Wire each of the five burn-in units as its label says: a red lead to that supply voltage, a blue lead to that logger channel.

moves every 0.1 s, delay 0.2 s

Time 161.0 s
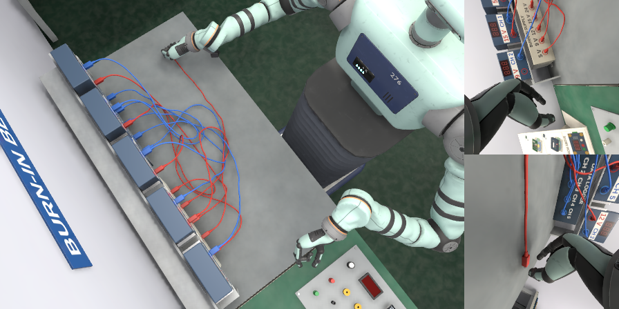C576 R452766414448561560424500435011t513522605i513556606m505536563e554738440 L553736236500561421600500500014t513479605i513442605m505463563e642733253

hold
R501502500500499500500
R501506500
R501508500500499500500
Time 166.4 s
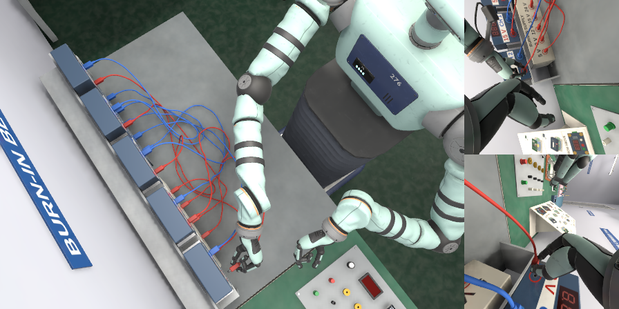C576 R507734235442567454562500422001t513529604i514549606m505538553e520704346 L553736235500562421600500500014t513479605i513442605m505463563e643733253

R500498503
hold
hold
hold
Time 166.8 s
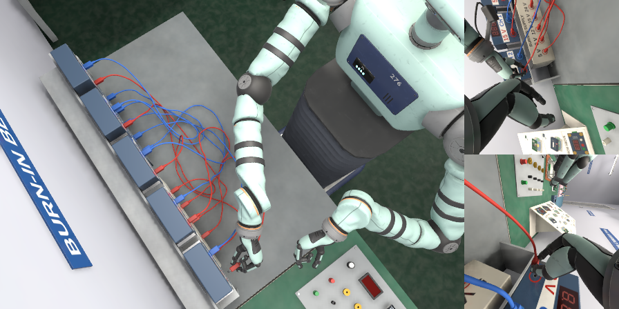C576 R507734235442567454562500422001t513529604i514549606m505538553e520704346 L553736235500562421600500500014t513479605i513442605m505463563e643733253

hold
R498498500498501502500
R496498499496501504500
R496498499497501503500
R497498500
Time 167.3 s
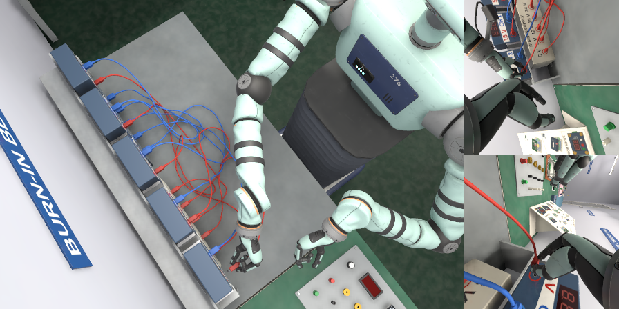C576 R507734235441566453562500421001t513529604i514549606m505538553e520704346 L553736235500562421600500500014t513479605i513442605m505463563e643733253

R497498499500500501500
R497498499
R498498500
hold
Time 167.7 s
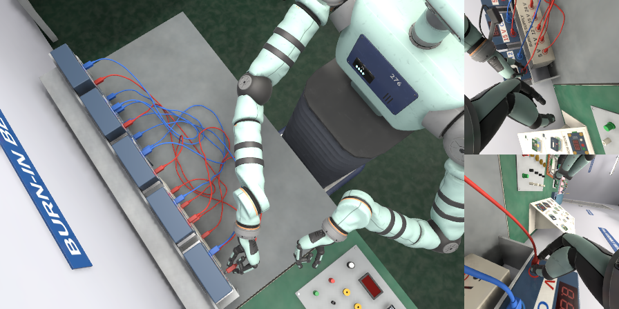C576 R505733234439563452561500421001t513529604i514549606m505538553e520704345 L553736235500562421600500500014t513479605i513442605m505463563e643733253

hold
R497499501t502512496i501488495
R496500500t503522491i503479490m500500501
R495499499t504530485i506471483
